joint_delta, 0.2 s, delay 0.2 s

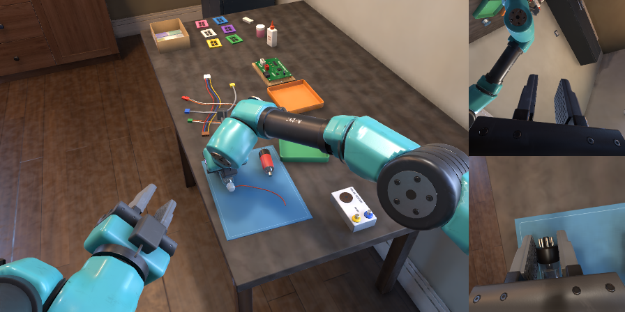R joints -16 85 29 136 -44 42, 889 86 26, 57 -6 -82, -10 -99 0, 29. L joints 21 21 114 104 52 -16, 599 286 286, 81 -58 -12, 48 53 70, 26. Camera 222 302 708, 68 -26 -69, -39 -92 -4

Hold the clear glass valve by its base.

R497482520501499513471 L485518473455500482500
